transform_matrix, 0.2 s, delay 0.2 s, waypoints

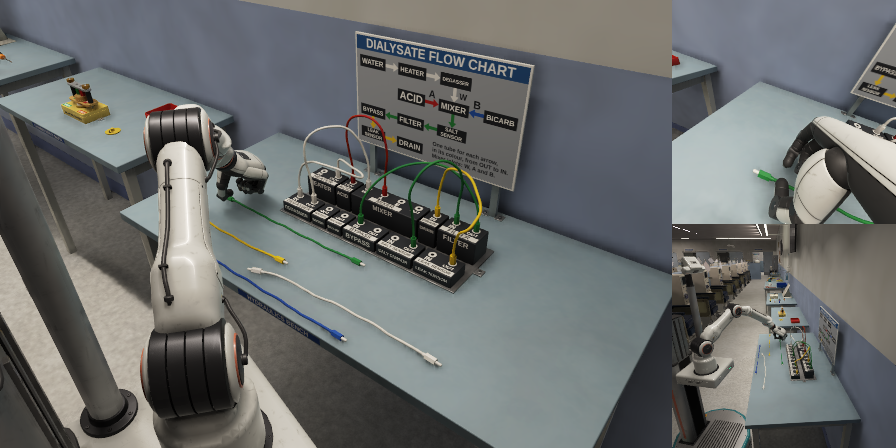R 440 744 33, -12 32 -94, 97 25 -4, 9, tips 24 45 155, 25 88 156, 9 62 105, -14 57 94, -30 55 85. Base. Camera -34 -521 836, 44 69 -57, 82 -56 -5
matrix: -0.222 0.968 -0.119 0.440 0.915 0.249 0.317 0.744 0.337 -0.038 -0.941 0.033; gripper: 0.009; thumb: 0.024 0.045 0.155; index: 0.025 0.088 0.156; middle: 0.009 0.062 0.105; ring: -0.014 0.057 0.094; little: -0.030 0.055 0.085
base: 0.000 0.000 0.000

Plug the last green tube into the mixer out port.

matrix: -0.215 0.969 -0.125 0.439 0.916 0.244 0.319 0.745 0.339 -0.046 -0.940 0.005; index: 0.025 0.087 0.157; middle: 0.008 0.062 0.105; ring: -0.014 0.058 0.093; little: -0.030 0.055 0.084
